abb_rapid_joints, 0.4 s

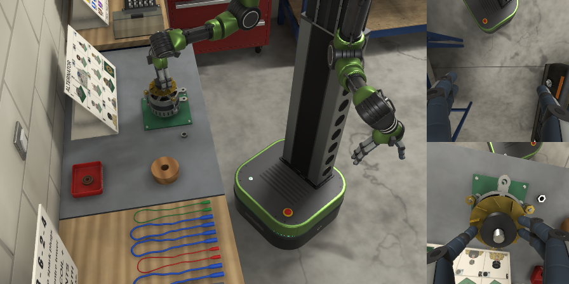R joints 9 3 93 -39 -99 -89, 463 -347 173, 1 2 -100, 27 96 3, 66, tips 0 -42 146, 12 41 146, -12 41 146. L joints 52 -14 124 -42 -106 -101, 198 481 256, 0 0 -100, -81 59 0, 126, tips 0 75 145, 12 -74 147, -12 -74 147. Torso joints 831. Base. Camera 1175 893 1439, -40 -52 -76, -77 63 -3
T_ROB_R: MoveAbsJ [9.1,3.3,92.6,-38.7,-98.6,-88.8], vmax, fine, tool0;
T_ROB_R: g_MoveTo 66.1;
T_ROB_R: Set_thumb [0.0,-42.4,145.5];
T_ROB_R: Set_index [11.5,40.6,146.1];
T_ROB_R: Set_middle [-11.5,40.9,146.2];
T_ROB_L: MoveAbsJ [51.5,-14.3,123.9,-41.8,-106.3,-101.1], vmax, fine, tool0;
T_ROB_L: g_MoveTo 126.1;
T_ROB_L: Set_thumb [0.0,75.2,145.4];
T_ROB_L: Set_index [11.5,-74.1,146.5];
T_ROB_L: Set_middle [-11.5,-74.1,146.5];
Set_torso [831.4];
Set_base [0.0,0.0,0.0];

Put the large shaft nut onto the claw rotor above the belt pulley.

T_ROB_R: MoveAbsJ [8.2,3.4,99.2,-39.6,-102.9,-94.1], vmax, fine, tool0;
T_ROB_R: g_MoveTo 40.9;
T_ROB_R: Set_thumb [0.0,-29.6,145.6];
T_ROB_R: Set_index [11.5,29.4,146.8];
T_ROB_R: Set_middle [-11.5,29.7,146.9];
Set_base [0.1,0.0,0.0];
